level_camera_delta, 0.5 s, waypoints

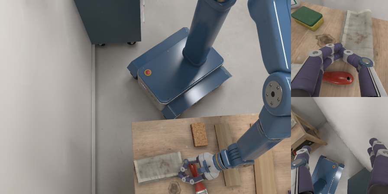R -317 597 603, -19 81 -55, -86 14 50, 126, tips 0 -75 146, 12 74 147, -12 74 147. L 143 932 7, -73 64 -25, -32 0 95, 0, tips 0 5 145, 12 -2 146, -12 -2 146. Camera 1721, 0 95 32, 100 0 0

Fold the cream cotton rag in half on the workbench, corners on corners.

R500500500500500500500 L503478498498483504540t500525501i500474501m500473501
